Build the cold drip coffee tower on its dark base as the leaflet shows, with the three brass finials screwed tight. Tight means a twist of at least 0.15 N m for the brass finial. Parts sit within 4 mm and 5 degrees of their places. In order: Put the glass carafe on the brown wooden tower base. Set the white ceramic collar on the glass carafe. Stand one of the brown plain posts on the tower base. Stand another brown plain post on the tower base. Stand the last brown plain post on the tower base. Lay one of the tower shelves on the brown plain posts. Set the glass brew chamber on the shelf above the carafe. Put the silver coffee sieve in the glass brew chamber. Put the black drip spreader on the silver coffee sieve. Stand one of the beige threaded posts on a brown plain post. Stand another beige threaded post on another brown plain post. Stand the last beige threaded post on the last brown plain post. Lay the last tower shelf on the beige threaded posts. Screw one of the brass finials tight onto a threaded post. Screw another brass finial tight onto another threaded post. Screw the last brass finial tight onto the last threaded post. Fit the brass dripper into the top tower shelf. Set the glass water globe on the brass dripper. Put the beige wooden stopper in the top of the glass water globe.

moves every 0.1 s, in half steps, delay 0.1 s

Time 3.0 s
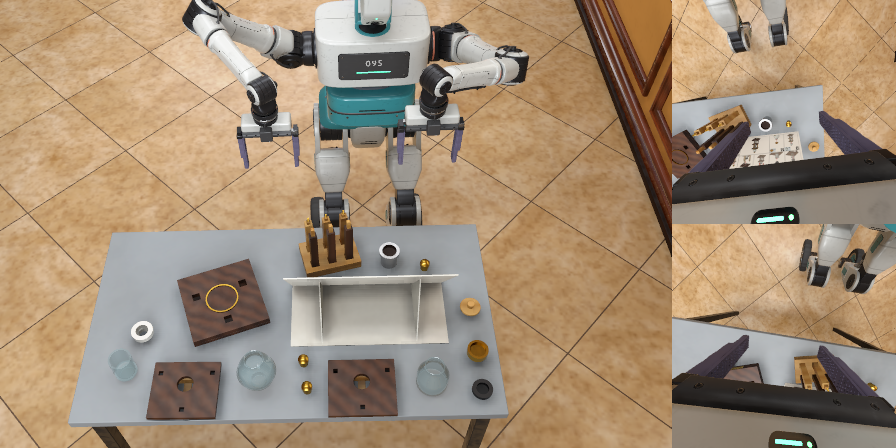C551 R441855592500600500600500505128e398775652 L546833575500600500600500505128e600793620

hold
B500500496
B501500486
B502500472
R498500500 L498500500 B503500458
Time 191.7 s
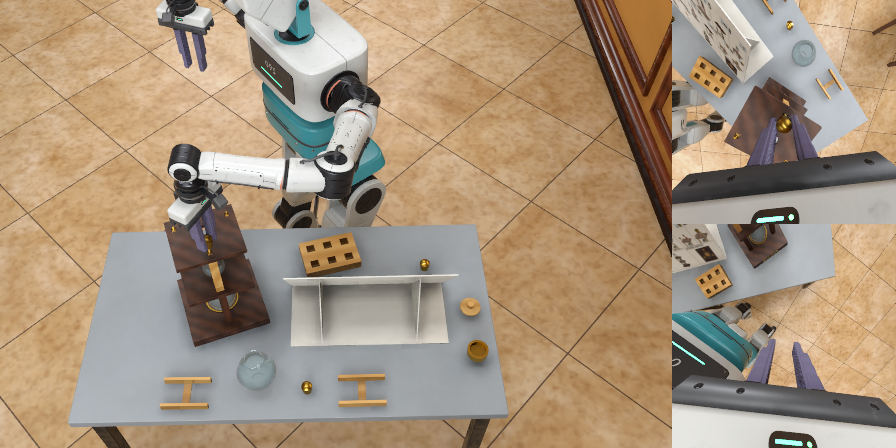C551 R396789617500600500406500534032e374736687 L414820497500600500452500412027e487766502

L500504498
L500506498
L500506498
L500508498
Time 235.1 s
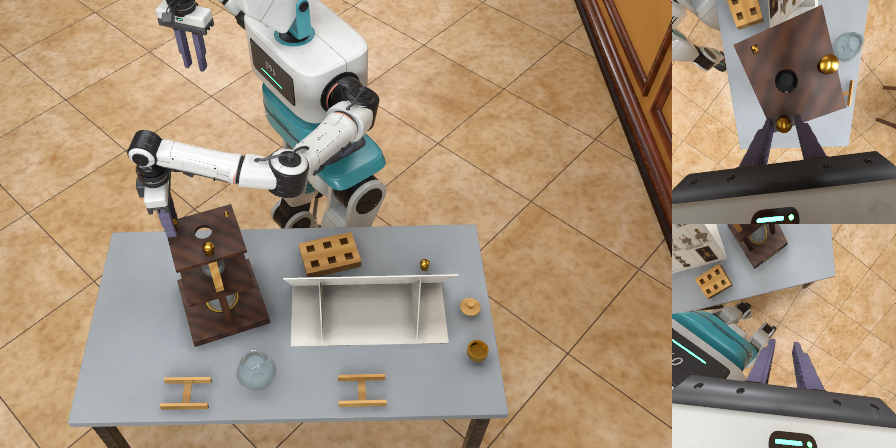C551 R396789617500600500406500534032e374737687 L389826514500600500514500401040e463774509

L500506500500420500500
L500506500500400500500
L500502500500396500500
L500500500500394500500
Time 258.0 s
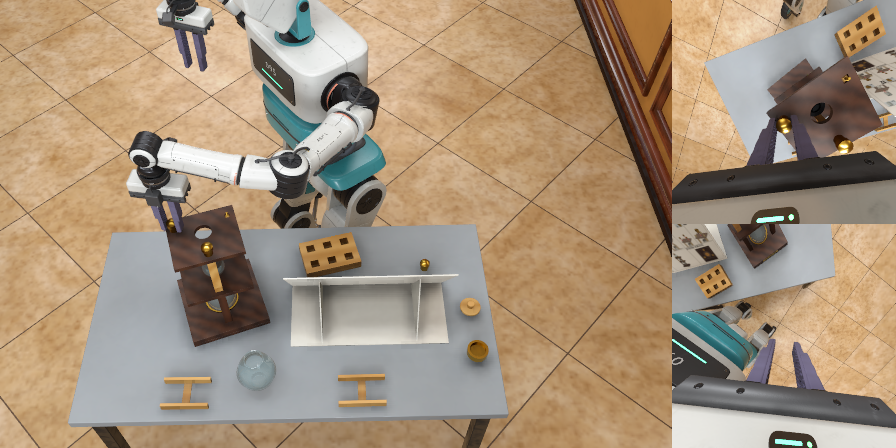C551 R396789617500600500406500534032e374737687 L390827514500600501597500475027e463774509

L500510498500536500500
L500510498500528500500
L500508500500518500500
L500508500
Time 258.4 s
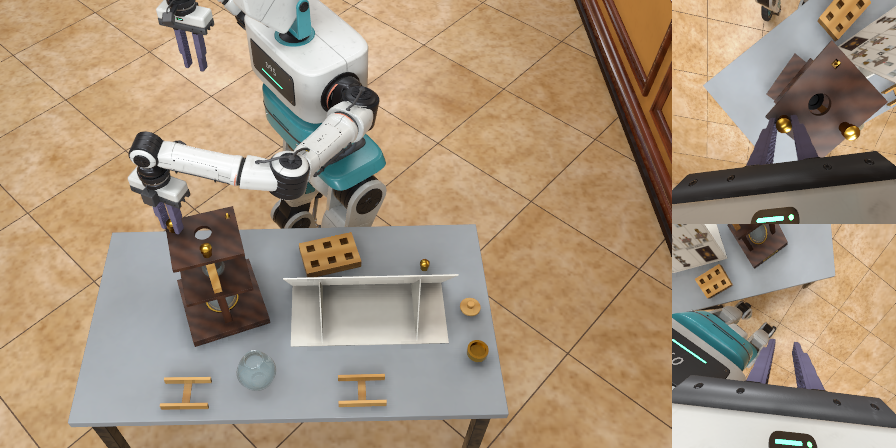C551 R396789617500600500406500534032e374737687 L389827514500600501590500457027e463775509

hold
hold
L500500500500500500500
hold
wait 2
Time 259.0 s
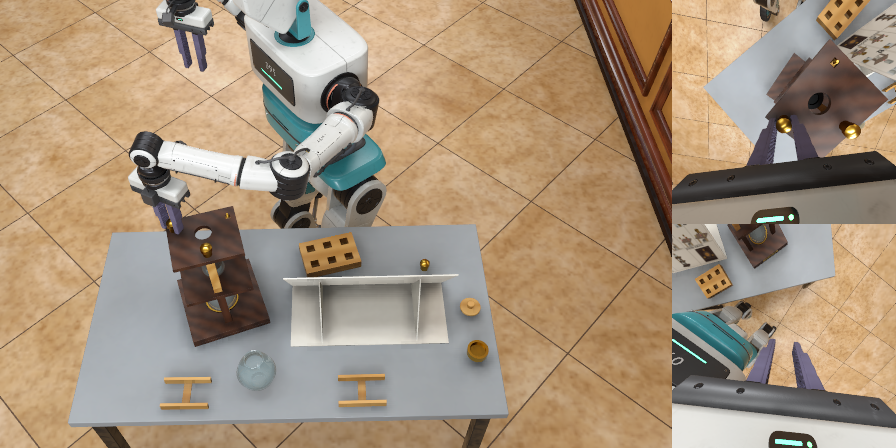C551 R396789617500600500406500534032e374737687 L390827514500600501590501457027e463775509

L500500500500500500515
L500500500500500500513
hold
hold
hold
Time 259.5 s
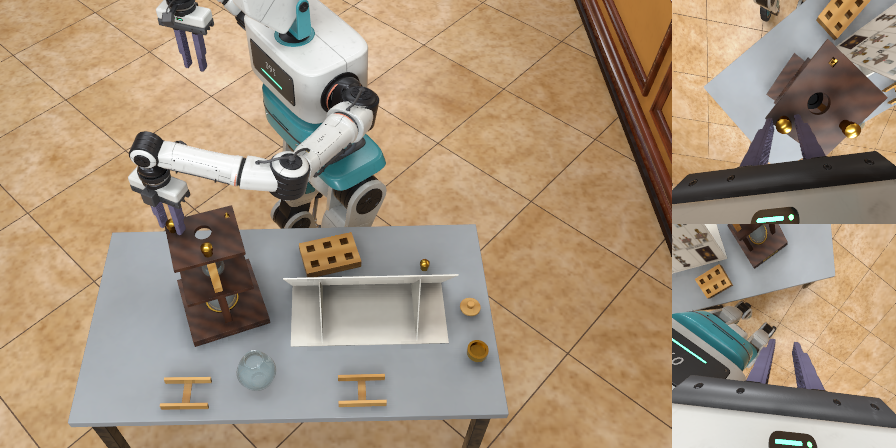C551 R396789617500600500406500534032e374737687 L390827514500600501590501457040e463775509

hold
hold
hold
Re498492502 L500488500500502500500
L500474500
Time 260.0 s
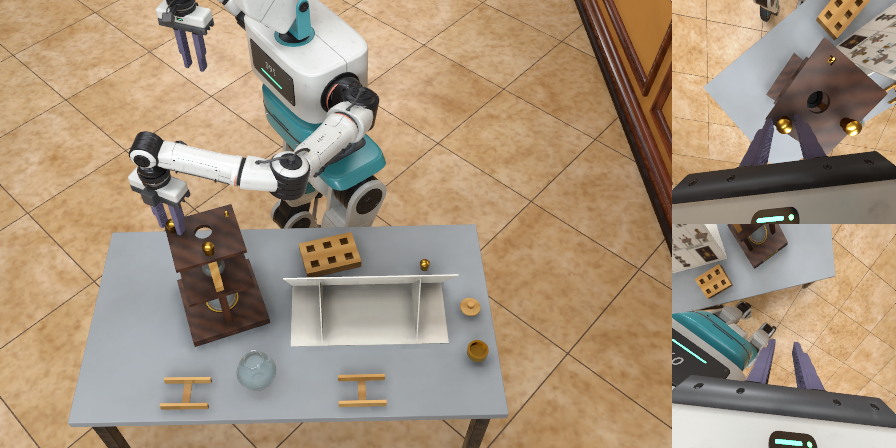C551 R396789617500600500406500534032e374737687 L390827514500600501590501457040e463775509

L500454500500498500500
L504440500500494500500
L516432501500486500500e509454507
L532436501500476498500e528444502
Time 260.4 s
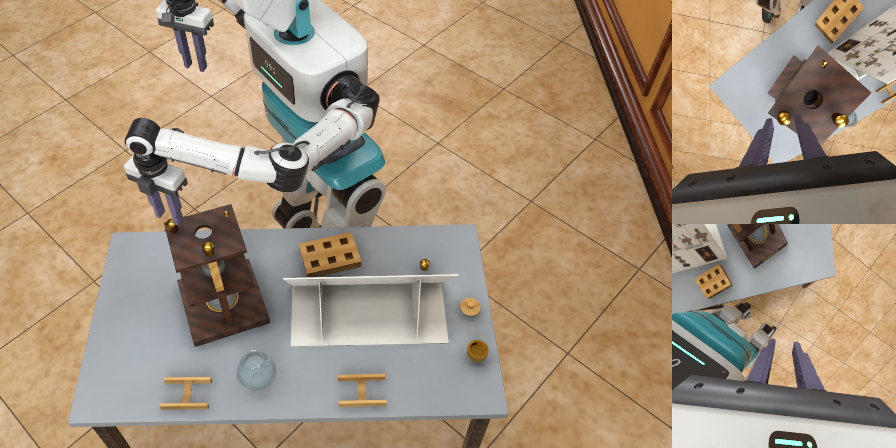C551 R396789617500600500406500534032e374736687 L391814514500600501592501461040e464767510

L548446500500470500500e545448494
L558464503500470500500e557460487
L554488503500476500500e553474487
L542508502500482498500e545494486
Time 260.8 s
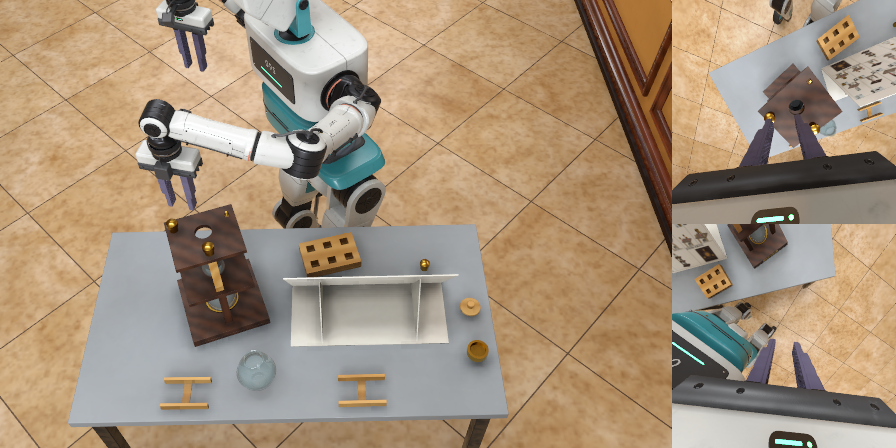C551 R396789617500600500406500534032e373736687 L402805515499600500598501482040e475757508

L524520502500488498500e525506488
L510522501e511508493
L504514500
L500504500
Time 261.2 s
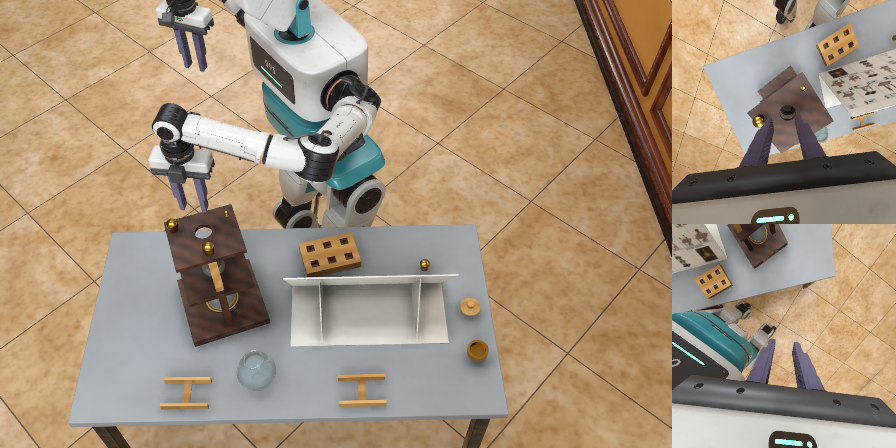C551 R396789617500600500406500534032e373736687 L406809515500600500599500487040e479758507

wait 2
B500500501
B500500509
B500500524
L502502498 B500500540
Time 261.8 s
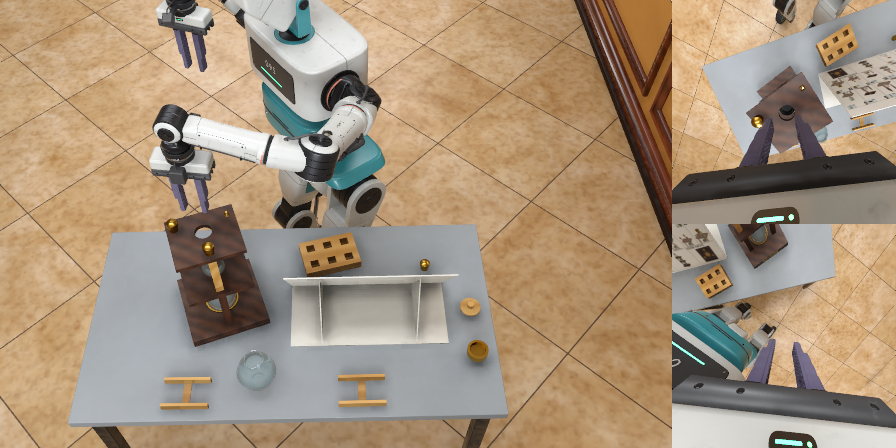C551 R397789615500600500405500532032e372736683 L408809514500600500599500489040e483759507

R502500496 L504502496502498500500 B500500553
B500500561
B500500565
B500500563
